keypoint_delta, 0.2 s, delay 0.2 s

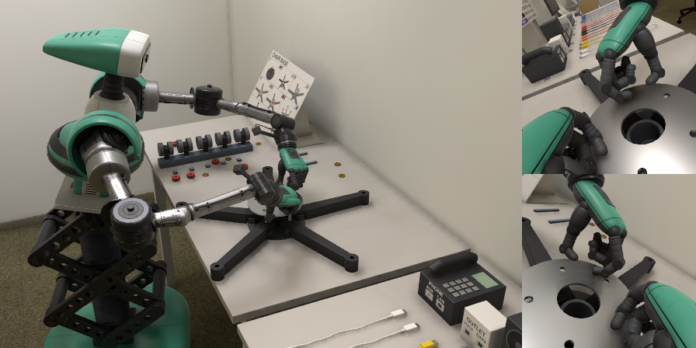R 23 882 1445, -11 94 31, 73 -14 67, 20, tips 12 21 108, 17 69 107, 6 44 75, -10 40 67, -19 34 62. L 47 881 1563, -19 95 -23, -48 11 87, 20, tips 13 -21 108, 17 -69 107, 6 -44 74, -10 -40 66, -19 -33 62. Base. Camera 954, -1 46 89, 100 3 0

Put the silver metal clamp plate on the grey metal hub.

R504509500501499502494501496t505503499i500500500m500501500r500500500l501500500 L501511492499498493495499501t505497498i500500500m500500500r500500500l501500500 B500500500
